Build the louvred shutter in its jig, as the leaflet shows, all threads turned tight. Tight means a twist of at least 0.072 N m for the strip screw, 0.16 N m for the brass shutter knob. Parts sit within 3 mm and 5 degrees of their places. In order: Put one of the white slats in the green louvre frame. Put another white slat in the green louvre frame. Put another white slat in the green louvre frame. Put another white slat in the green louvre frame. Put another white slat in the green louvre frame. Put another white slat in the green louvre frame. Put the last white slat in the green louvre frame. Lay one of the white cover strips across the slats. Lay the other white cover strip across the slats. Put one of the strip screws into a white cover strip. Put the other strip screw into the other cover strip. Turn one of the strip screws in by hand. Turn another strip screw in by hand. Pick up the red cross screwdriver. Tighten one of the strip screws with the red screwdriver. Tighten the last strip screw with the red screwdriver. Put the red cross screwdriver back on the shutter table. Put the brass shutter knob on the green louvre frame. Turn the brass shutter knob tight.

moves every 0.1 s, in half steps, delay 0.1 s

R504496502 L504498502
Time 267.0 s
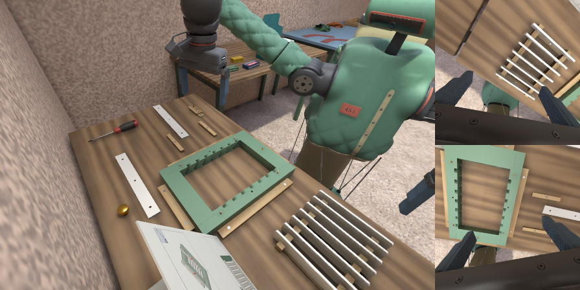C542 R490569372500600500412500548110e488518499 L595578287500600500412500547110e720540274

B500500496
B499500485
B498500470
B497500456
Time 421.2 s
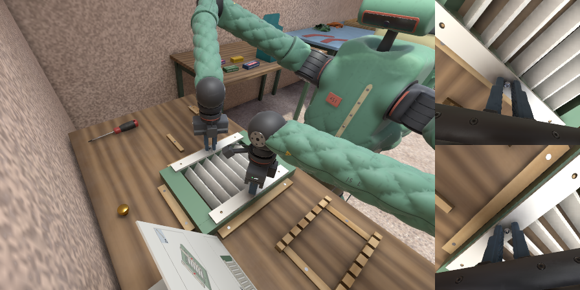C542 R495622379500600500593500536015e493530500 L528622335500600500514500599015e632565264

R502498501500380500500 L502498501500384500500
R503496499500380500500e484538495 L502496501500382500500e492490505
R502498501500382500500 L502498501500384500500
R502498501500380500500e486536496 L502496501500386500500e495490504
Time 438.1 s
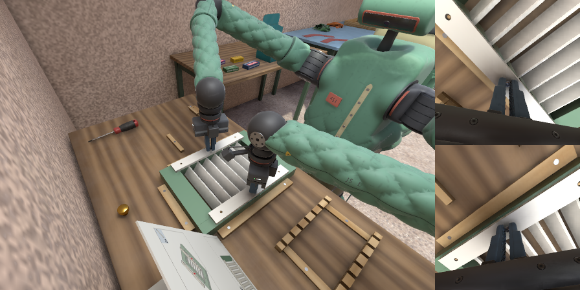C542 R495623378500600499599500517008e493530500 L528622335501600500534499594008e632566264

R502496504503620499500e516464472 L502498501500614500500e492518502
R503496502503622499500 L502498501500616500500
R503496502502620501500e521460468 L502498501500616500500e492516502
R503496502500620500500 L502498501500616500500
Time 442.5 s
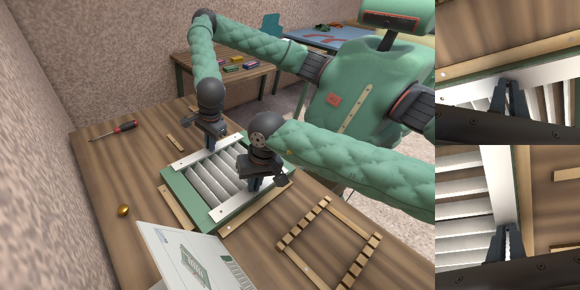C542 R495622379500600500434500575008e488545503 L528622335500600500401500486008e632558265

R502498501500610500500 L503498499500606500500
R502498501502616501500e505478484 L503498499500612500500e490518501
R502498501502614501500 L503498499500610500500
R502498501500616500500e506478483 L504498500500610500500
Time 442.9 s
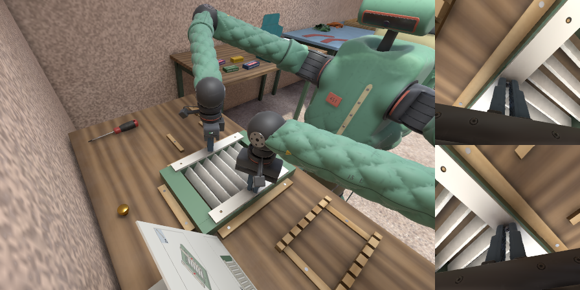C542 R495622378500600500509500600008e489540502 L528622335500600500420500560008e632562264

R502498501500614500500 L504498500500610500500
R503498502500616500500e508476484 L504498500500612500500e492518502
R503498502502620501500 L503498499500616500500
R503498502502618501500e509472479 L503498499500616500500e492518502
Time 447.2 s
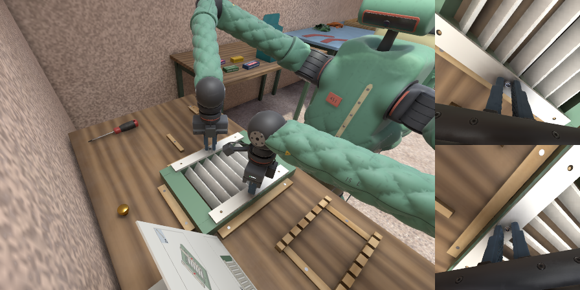C542 R495623379500600500597499526015e492532500 L528623335500600500524500597015e631566264

R503498502498380499500e484540499 L502496501500384500500e493492503
R502496501498380499500 L502498501500386500500
R502496501500384500500e486536496 L502496501500388500500e494492501
R502498501500386500500 L502498501500390500500
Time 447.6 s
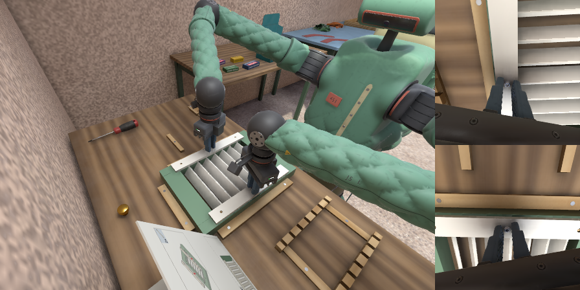C542 R495622379501600500553500585015e490537502 L528622335501600500454500589015e631564264

R502498501500388500500e487532494 L502496501500390500500e495490504
R502498501500386500500 L502496501500388500500
R503496499500384500500e490528493 L502496501500390500500e495488504
R503498499500384500485 L502498501500390500485
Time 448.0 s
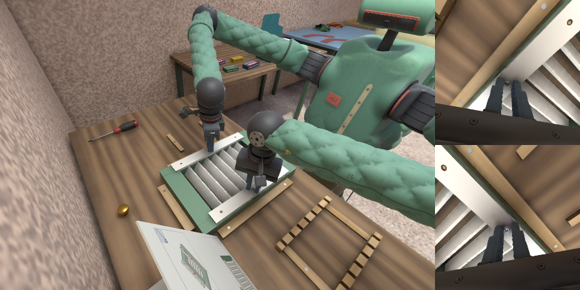C542 R495623379500600501464500593015e488544503 L528623335501600500402501520015e632560265

R502496501499416502500 L502496501499418502500
R502498501500460500500 L502498501499460502500
hold
R502498501500500500500
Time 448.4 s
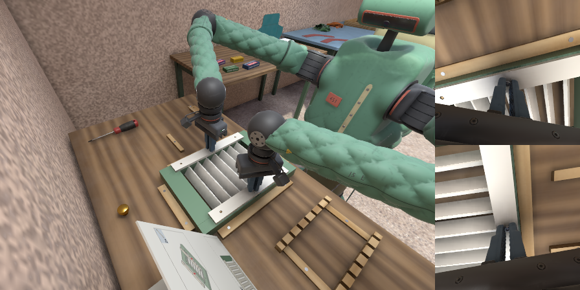C542 R495623379500600500432500573008e487547503 L528622336500600500401500483008e632558265

R502498501500528500500e500494488 L503498499500528500500
R502498501500572500500 L502498501500570500500
R502498501500604500500e504482486 L503498499500600500500e490518501
R502496501500614500500 L502498501500610500500
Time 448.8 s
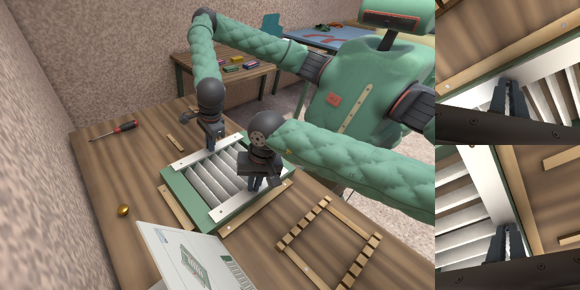C542 R495623379501600500468500595008e488543503 L528622336500600500403500524008e632560265

R502496501500616500500e505482484 L502498501500612500500
R502496501502614501500 L502498501500610500500e490522501
R502496501502614501500e506476483 L502498501500608500500
R502496501500616500500 L502498501500612500500
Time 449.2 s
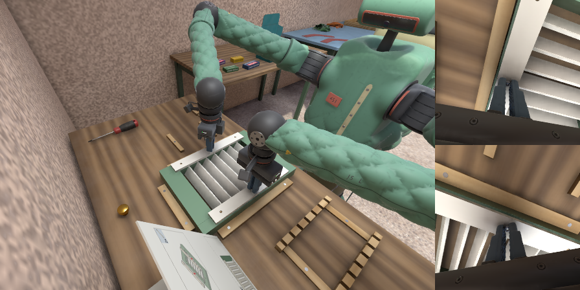C542 R495623378500600500539500592008e489539502 L528622335500600500441500581008e632562264

R501496503500616500500e508476484 L502498501500614500500
R501496503500618500500 L502498501500614500500e493518500
R502496504502618501500 L502498501500614500500
R502496504502622501500e511472479 L502498501500616500500
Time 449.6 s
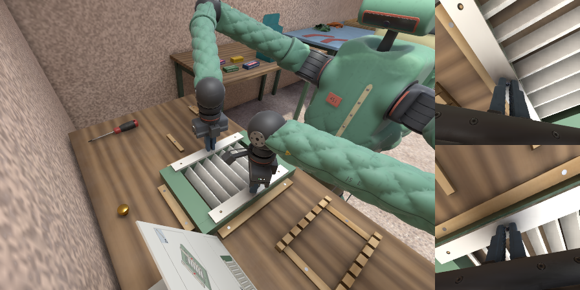C542 R495623378501600499595499532008e492533501 L528622335500600500518500598008e631565264

R503496502500618500500 L502498501500614500500
R503496502500618500500e514468475 L502498501500614500500e493518500
R503496502501618498500 L502498501500614500500
R503496502503620499500e517462470 L502498501500616500500e492516502
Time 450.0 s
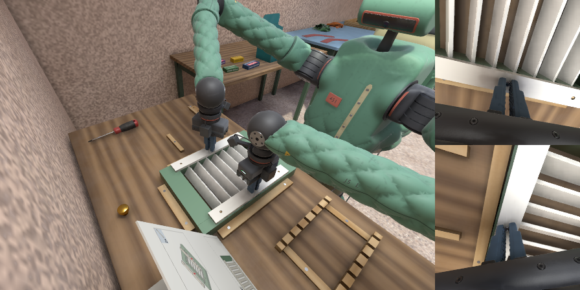C542 R495623378500600499581499441008e496524498 L528622335500600500589500545008e631569264

R503496502503620499500 L502498501500616500500
R503496502500620500500e522460466 L502498501500616500500e493516500
R503496502500620500500 L502498501500616500500
R503496502500618500500 L502498501500614500500e492514502
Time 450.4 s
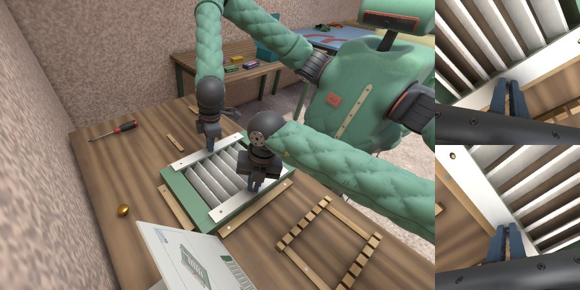C542 R495623378500600499519499402008e500517495 L528622335500600500597500474008e631570263

R503496502501618498500 L502498501500614500500
R504496500501622498500e530454453 L502498501500616500500
R504496500501622498500 L502498501500618500500
R504496500502604501500 L503498502502602501500e494516501
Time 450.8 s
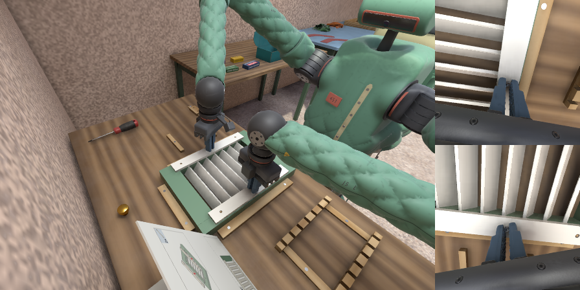C542 R495623379500600499430500428008e509503488 L528622335500600499538500407008e631573263

R504496500502564501500 L503498502502562501500
L503498502500520500500
hold
hold
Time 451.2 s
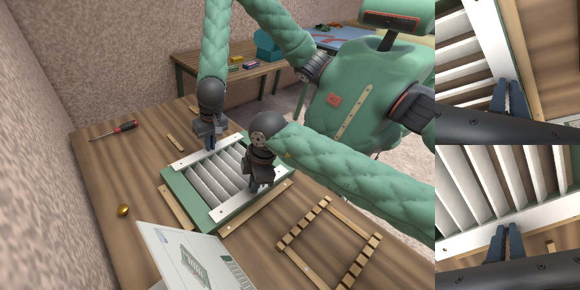C542 R495623379499600500413500451008e512499485 L528622335499600500511500401008e631574263

R502496501498500499510 L502498501500500500510
R502496501498500499508 L502498501500500500508
hold
hold
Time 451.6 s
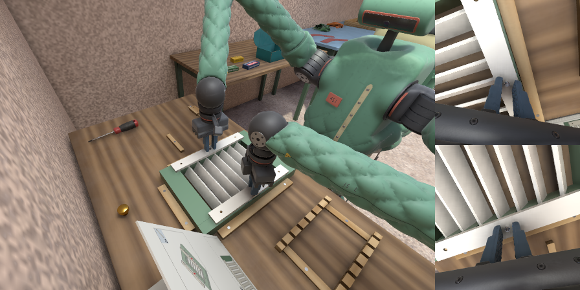C542 R495622378500600500413500451018e512499485 L528622335500600500511500401016e631574263

R502494501 L501492503
R502482501e481524504 L501480503
R501462503500494500500e469538525 L501464503502490501500
R490440508500476500500e457556548 L500448504509456504500
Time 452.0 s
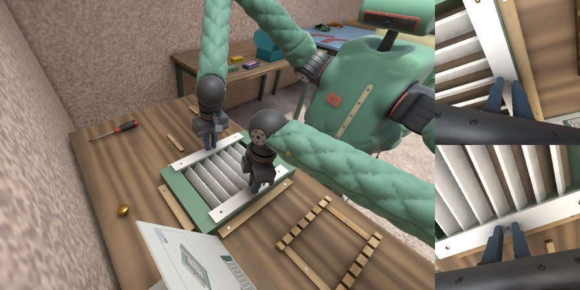C542 R495620378500600500413500451016e511500487 L528620335500600500511500401016e631573263

R474428514500460500505e447576563 L496436509515424507503
R445450526500454500500e433606566 L491438521517408506500
R418478535500454500510e435616560 L487446535521408504507
R401496543500452500500e451598547 L482450543523408501500
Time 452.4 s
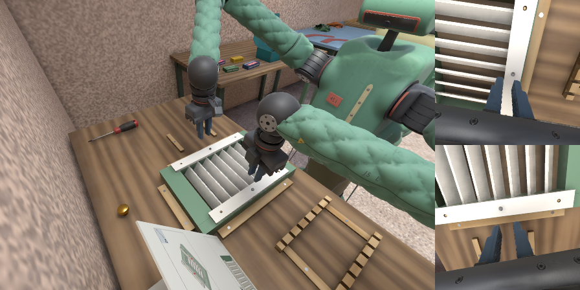C542 R485609383500600500433500426026e499519504 L526607339492599510567513427023e633568263

R399498542500452500505e470566531 L480454549524408499505e485486509
R401496543500452500500e479548522 L481454552528408497500e482484510
R401496543500454500505e481544514 L482454553529410495505e482486510
R399498542499452502500e482542510 L481454555532410492500e479488510
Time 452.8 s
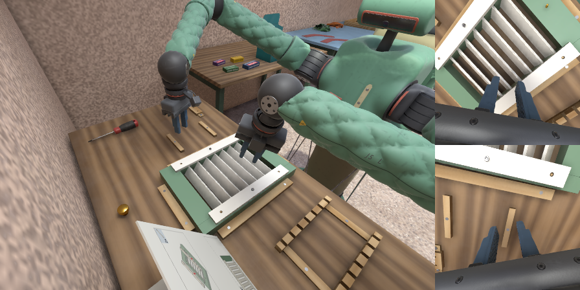C542 R463609392501600500461500408036e495529513 L522598349484596521597520485033e631564264

R399500542499452502504 L480454556534410488504e478486512
R399498542501454503500 L480454554538412486500e481486511
R402498541502454501505 L481456552539414485505e481488511
R400496540502452501500 L481454552540414483500e481486511
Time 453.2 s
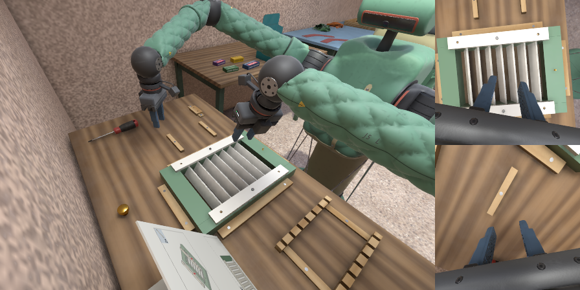C542 R442609400501600500494500400045e493536516 L517590361476592532587506549042e628559266

R402496541499452502505 L481454552542416480504e480484513
R402498541499452502500 L482452553544416476500e479482515
R402496541499454502504 L482452553545420474505e482482512
R402496541501454503500 L482454553546422473500e479482515
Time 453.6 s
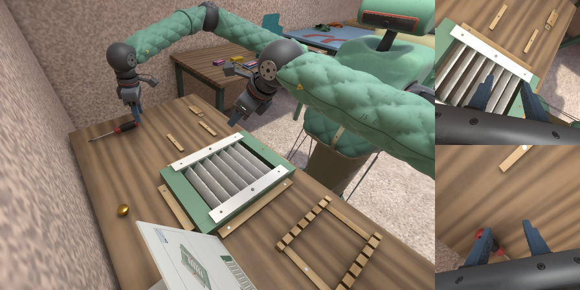C542 R421610409501600500528499404054e490542515 L512580372468585542543473586051e626553269

R406500539501454503504 L482456550547424471505e477482516
R416508534502452501500 L481452552550424468500e480478516
R432524527500458500500 L481452552552426467504e482476517
R461550515499474502500 L481452552553430465500e481476519
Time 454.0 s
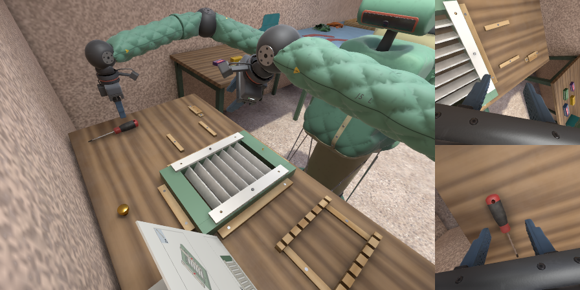C542 R403612416501600500557499418058e488548511 L508571383461577551487441579060e623546272

R484560506 L485458545550438468500
R500536500 L493474526529464481500
R504510498
hold
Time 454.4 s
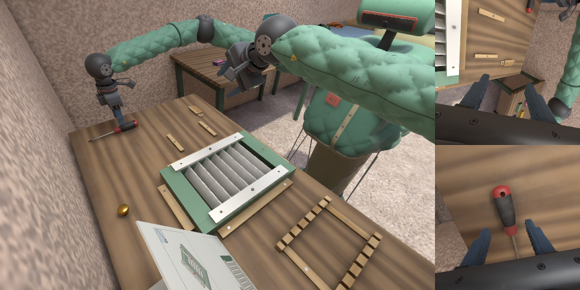C542 R400621417500600499560499420058e487552511 L505566389457571556456429556060e622542274

hold
L504498500
hold
R503510499
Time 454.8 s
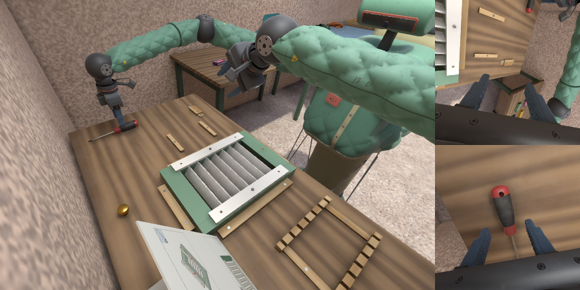C542 R400621417500600499560499420058e487552511 L505566389457571556457429556060e622542274

R504528500
R504542500502502501500
R503544499
R504538498
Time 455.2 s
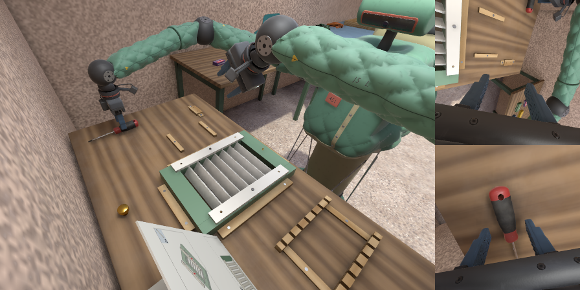C542 R400629417500600500560500420058e486555511 L505566389457571556457429556060e622542274

R503528499
R503512499
hold
R504496500500500500460
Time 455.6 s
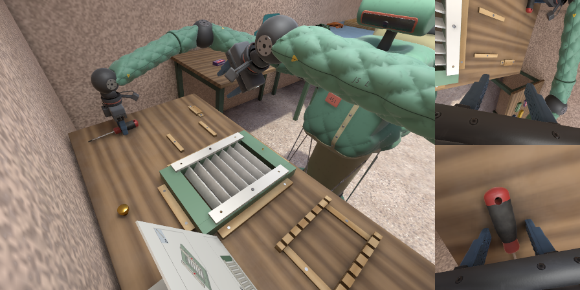C542 R400633417500600500560500420058e486557510 L505566389457571556457429556060e622542274

R504496500500500500460
R503498499500500500460
R503496499500500500460
R503496499500500500490
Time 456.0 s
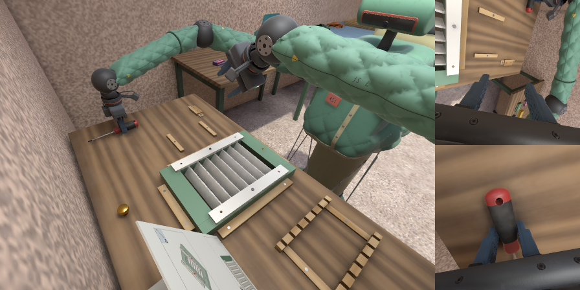C542 R401633417500600500560500420031e485557511 L505566389457571556457429556060e622542274

R503496499500500500490
R503496499500500500490
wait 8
R504456498
R504418498498502499500e503474481
R511394498493518496500
